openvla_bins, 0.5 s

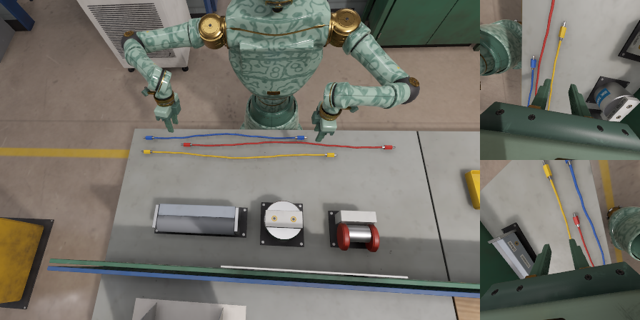R -263 -136 1045, 1 60 80, 23 -78 59, 36. L 291 -98 993, -2 47 88, -4 88 -47, 36. Base. Camera 1104, -8 -37 -92

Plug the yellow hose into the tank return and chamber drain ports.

61 161 191 164 71 121 83 154 148 180 136 198 106 83 128 128 128
